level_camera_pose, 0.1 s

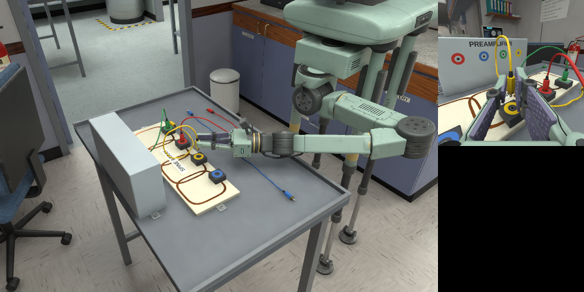R -61 600 852, -100 -1 3, 3 0 100, 12. Base. Camera 1531, -1 59 81, 100 2 0
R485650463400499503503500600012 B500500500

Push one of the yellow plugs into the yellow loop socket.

R485651463400499503503500600000
